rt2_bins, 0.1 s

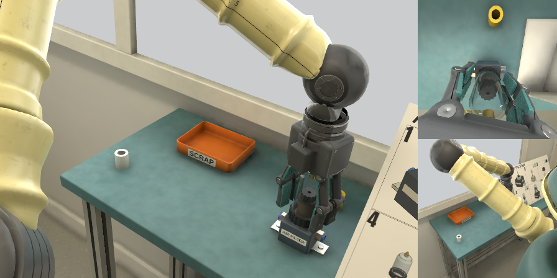R 332 -617 873, 0 0 -100, -81 -59 0, 60. Camera -217 -425 1353, 84 -4 -54, -2 -100 5

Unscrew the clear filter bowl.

0 128 128 128 128 128 85 117
